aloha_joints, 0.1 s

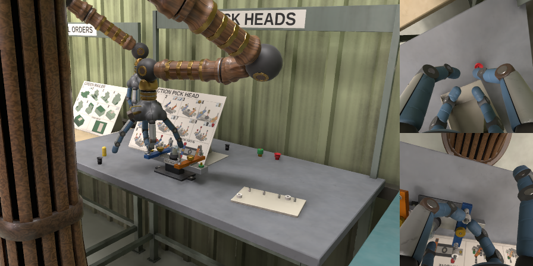R joints 31 63 -118 128 52 -87 47, 360 -3 100, 0 0 -100, 52 85 0, 12, tips 0 -16 163, 122 0 174, 0 16 163, -121 0 174. L joints 51 94 -125 91 93 -55 -121, 686 396 138, 0 0 -100, 93 36 0, 42, tips 0 31 179, 31 0 178, 0 -30 179, -30 0 179. Torso joints 533. Base. Camera -524 -940 507, 76 60 -26, 63 -78 3
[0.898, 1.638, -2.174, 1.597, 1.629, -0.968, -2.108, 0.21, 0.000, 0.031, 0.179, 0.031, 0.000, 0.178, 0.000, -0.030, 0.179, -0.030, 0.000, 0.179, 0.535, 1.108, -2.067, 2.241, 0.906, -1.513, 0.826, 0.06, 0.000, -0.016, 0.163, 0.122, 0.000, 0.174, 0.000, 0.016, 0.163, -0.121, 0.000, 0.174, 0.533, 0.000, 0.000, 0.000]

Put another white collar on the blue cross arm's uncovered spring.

[0.898, 1.638, -2.174, 1.597, 1.629, -0.968, -2.108, 0.21, 0.000, 0.032, 0.179, 0.031, -0.001, 0.179, -0.001, -0.031, 0.179, -0.030, 0.000, 0.179, 0.534, 1.104, -2.071, 2.237, 0.901, -1.509, 0.825, 0.00, 0.000, -0.013, 0.161, 0.121, 0.000, 0.174, 0.000, 0.011, 0.161, -0.121, 0.000, 0.174, 0.533, 0.000, 0.000, 0.000]
